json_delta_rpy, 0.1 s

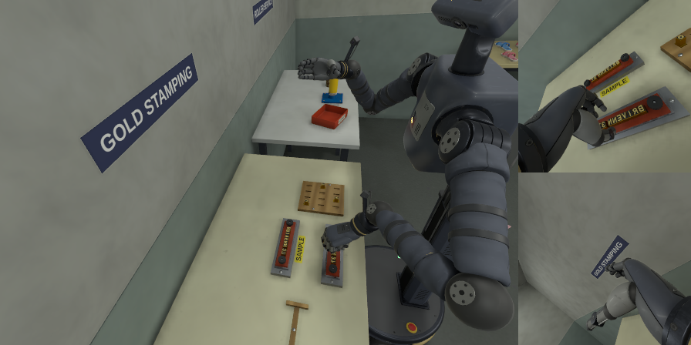R 433 -83 1397, 5 98 17, 98 -9 20, 96, tips 15 -12 123, 21 106 124, 4 106 125, -13 107 122, -28 104 102. L 335 257 920, 0 0 -100, -99 -11 0, 22, tips 16 -21 124, 15 -73 125, 7 -43 74, -10 -40 66, -22 -39 60. Base. Camera 396 820 1726, 23 -73 -65, -97 -23 -9

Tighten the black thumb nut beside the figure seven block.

{"left": {"position": {"x": 0.1, "y": 7.8, "z": 0.1}, "rotation": {"roll": 0.1, "pitch": 0.0, "yaw": 4.0}}}
